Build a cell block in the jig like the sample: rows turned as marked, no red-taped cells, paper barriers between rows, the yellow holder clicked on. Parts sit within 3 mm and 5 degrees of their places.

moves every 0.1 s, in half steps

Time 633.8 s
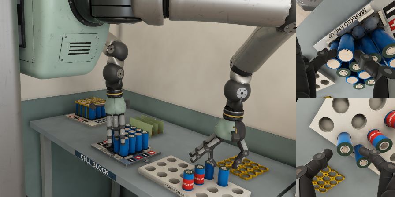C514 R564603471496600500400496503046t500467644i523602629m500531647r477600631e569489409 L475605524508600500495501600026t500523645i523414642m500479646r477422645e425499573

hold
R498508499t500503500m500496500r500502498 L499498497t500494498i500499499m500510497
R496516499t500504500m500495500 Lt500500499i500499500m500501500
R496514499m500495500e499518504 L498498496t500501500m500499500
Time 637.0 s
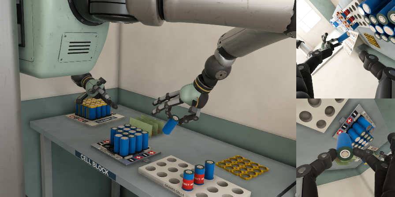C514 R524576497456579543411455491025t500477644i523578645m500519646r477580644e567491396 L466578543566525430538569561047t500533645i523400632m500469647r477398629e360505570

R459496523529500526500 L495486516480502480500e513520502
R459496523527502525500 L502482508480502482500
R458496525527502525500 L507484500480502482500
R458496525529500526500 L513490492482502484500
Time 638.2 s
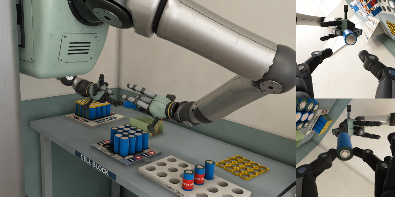C514 R493573518429508570446429454025t500477644i523578645m500519646r477580645e562520403 L470574541567497426553572545047t500533645i523400632m500469647r477398629e365516569

R453500539520502518500
R462498533512500510500
R469498525
R482498512
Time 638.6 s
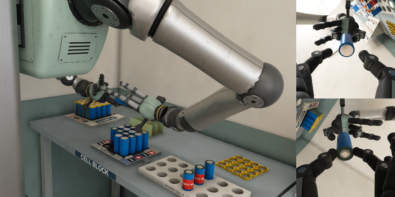C514 R485573525429498571451429449025t500477644i523578645m500519646r477580645e558530411 L470574541567497426553572545047t500533645i523400632m500469647r477398629e365516569

R494498501
hold
hold
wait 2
L499500497
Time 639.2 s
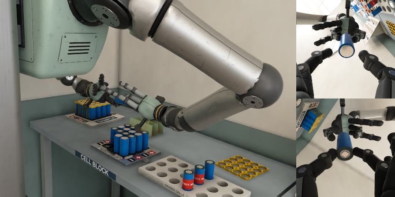C514 R485573525429498571451429449025t500477644i523578645m500519646r477580645e558530411 L470574541567497426553572545047t500533645i523400632m500469647r477398629e365516569

R502498497
hold
hold
hold
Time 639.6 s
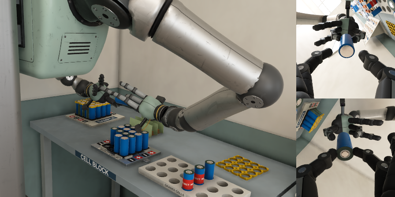C514 R486573525429498571451429449025t500477644i523578645m500519646r477580645e558530411 L470574541567497426553572545047t500533645i523400632m500469647r477398629e365516569

L508500491496500495500t500496500i500497498m500504500
L516502486493500493500t500495500m500506500
L513502487493500496500t500495500
R499498497502500501500 L508498491t500495500m500506500
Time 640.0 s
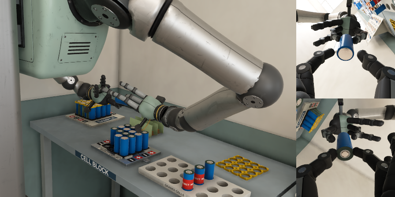C514 R486573525429498571451429449025t500477644i523578645m500519646r477580645e558530411 L473575540566492426556572542038t500529645i523398630m500473647r477398629e367520568

L502498494t500495500m500506500
Lt500495500m500506500
Lt500495500m500502500
Lt500495500m500500499
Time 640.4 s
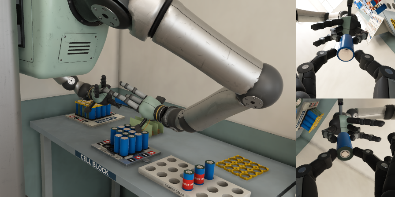C514 R486573525429498571451429449025t500477644i523578645m500519646r477580645e558530411 L473574539567492426556572542030t500525645i523398629m500477647r477398629e367520568

Lt500495499i500501501m500510497
Lt500486495i500505504m500526490r500504503
Lt500478490i500506505m500538481r500506505
Lt500475489i500506505m500539479r500506505
Lt500474489i500506505m500539479r500506505
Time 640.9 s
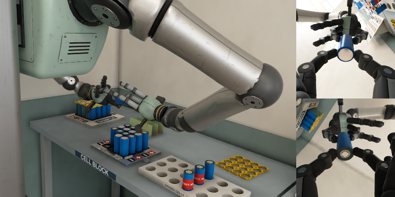C514 R486573525429498571451429449025t500477644i523578645m500519646r477580645e558530411 L473575539567492426556572542025t500522645i523403634m500479646r477402633e368520568

Lt500475489i500506505r500506505
R499498497500500500500t500519493m500471487 Li500507505r500507505
Rt500507498m500489497 Li500507504r500507504
R501498496t500499500m500500501
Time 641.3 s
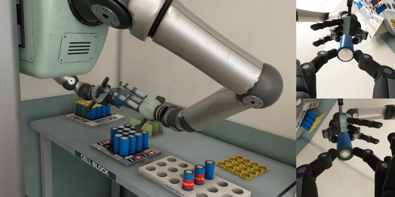C514 R486573525429498571451429449026t500476644i523578645m500520647r477580645e558530411 L473575539567492426556572542025t500522645i523411640m500479646r477411639e368520568

R503498492m500501500 Li500505503r500505503
R509500487 L499498497503500499500i500507504r500507504
R525500473498500499500t500500499m500500499e509482482 L494500494508498505500
R541502460495500497500t500498499m500502499e515468469 L491502492514498511500
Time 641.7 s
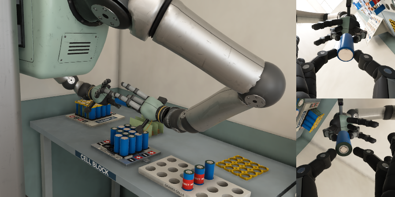C514 R488573523429498571451429449028t500475644i523578645m500521647r477580645e559528409 L473575539567495426554571544025t500522645i523418643m500479646r477417643e367519568

R552504453487500487500t500493500i500509495m500509500r500508495 L489502488521498519500
R555508452478500479500t500492501i500515491m500510500r500513492 L487504487525496524500i500502501r500502501
R555508459475500476500i500517490r500514492 L486504489528496523500
R552510464473500475500t500497501i500516489r500513491 L486504489528496523500
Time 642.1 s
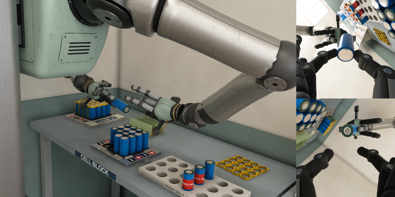C514 R500575513431518570441430460044t500468644i523591638m500530647r477591638e563516399 L470577537568519429542570558025t500522645i523420645m500479646r477420644e362508570

R548510469472498473500i500511492r500511492 L488502490527496525500
R544510473471498474500 L488504490529496526500
R541510474473500475500i500504497r500504496 L489504491529496526500
R539510473474500474500r500502498 L491502492527498525500
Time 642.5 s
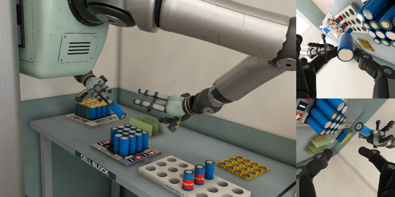C514 R511578507437545564428436474046t500467645i523602630m500531646r477600631e565506394 L468579535564546439527562574025t500522645i523420645m500479646r477420645e357501569

R539510473471498474500r500503497e509458508 L492502490527498525500
R537510476473498475500 L492504490528496523500
R537510479474500474500 L492506490528496523500
R537510476471500474500r500503497 L492506490527496525500
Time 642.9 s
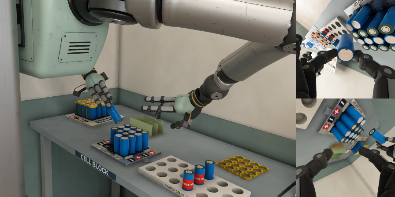C514 R520582501448568552416447485046t500467645i523603629m500531646r477600632e567498395 L466581534555568452514548586025t500522645i523420645m500479646r477420645e358497570

R537508476471500474500 L495506490527496525500e536486518
R537510476471500474500 L495508490527496525500e548488522
R538512475471500474500r500503498 L495510490527496525500e563486524
R540512476474498474500 L498510489527496525500e576490526
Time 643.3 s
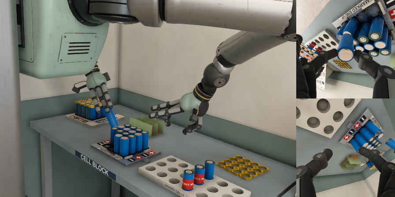C514 R528584496461584538408460494046t500467645i523603629m500531646r477600632e568492402 L464583532544584468505533594025t500522645i523420645m500479646r477420645e367495574

R540512476474498474500r500503497 L497512491527496525500e587494523
R539514473471500474500 L498516489527496525500e603494522
R543514471471500474500r500501499 L499520490528496523500e618490517
R548516469473500475500 L500528493525496521500
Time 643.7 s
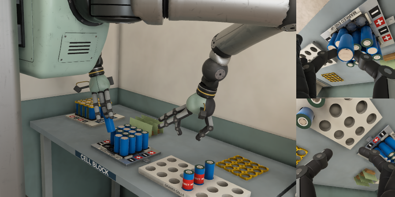C514 R539588490481597516402481501046t500467645i523603629m500531646r477603629e569488411 L464588531526596490497511599025t500522645i523420645m500479646r477420645e389493579

R553520466473500475500e500482552 L505546496516498513500
R556526465476500478500 L507562497
R548538467485500486500 L504558498
R534550474 L501540498
